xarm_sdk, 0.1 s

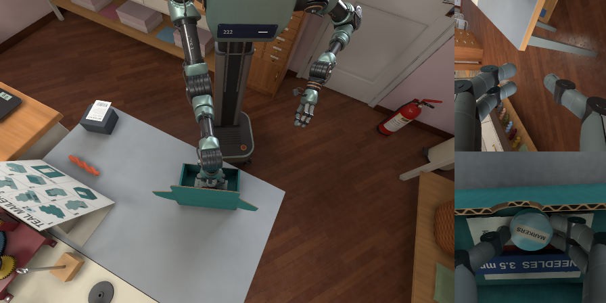R 592 -164 28, -1 0 -100, 16 99 0, 41, tips 0 -29 145, 12 28 147, -12 29 147. L 396 240 166, 72 -34 -60, -64 0 -77, 30, tips 0 24 146, 12 -23 147, -12 -23 147. Base. Camera 878 -177 914, -43 10 -90, 9 99 7
right.set_servo_cartesian([592.3, -164.0, 28.2, -179.8, -0.3, 170.5])
right.set_gripper_position(274)
right.move_thumb(0.0, -29.2, 145.3)
right.move_index(11.5, 28.3, 146.7)
right.move_middle(-11.5, 28.9, 146.6)
left.set_servo_cartesian([395.8, 239.6, 166.4, -128.1, -12.8, -105.7])
left.set_gripper_position(202)
left.move_thumb(0.0, 24.1, 145.9)
left.move_index(11.5, -23.0, 146.7)
left.move_middle(-11.5, -22.9, 147.0)
base.move(0.0, 0.0, 0.0)

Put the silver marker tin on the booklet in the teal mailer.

right.set_servo_cartesian([592.9, -164.4, 27.4, -179.8, -0.3, 170.5])
right.set_gripper_position(175)
right.move_thumb(0.0, -19.0, 143.2)
right.move_index(11.5, 20.6, 145.1)
right.move_middle(-11.5, 20.2, 144.9)
left.set_servo_cartesian([395.7, 239.6, 166.4, -128.1, -12.6, -105.6])
left.set_gripper_position(203)
left.move_thumb(0.0, 24.2, 145.8)
left.move_index(11.5, -23.2, 146.7)
left.move_middle(-11.5, -23.0, 146.9)
base.move(0.0, -0.2, 0.0)
